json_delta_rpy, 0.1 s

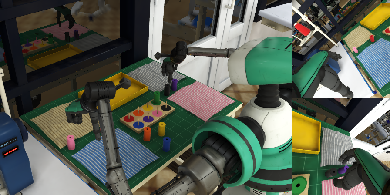R 671 -223 909, -1 0 -100, 88 -47 -1, 52, tips 15 13 125, 24 80 125, 6 81 126, -10 40 66, -22 39 59. L 426 417 1088, 0 0 -100, -100 1 0, 96, tips 15 12 123, 23 -106 124, 6 -106 125, -10 -40 66, -21 -39 60. Base. Camera -272 853 1764, 58 -58 -57, -68 -73 4

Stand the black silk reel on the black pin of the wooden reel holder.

{"right": {"position": {"x": -0.2, "y": -1.1, "z": -6.8}, "rotation": {"roll": 0.1, "pitch": 0.0, "yaw": -0.5}}}
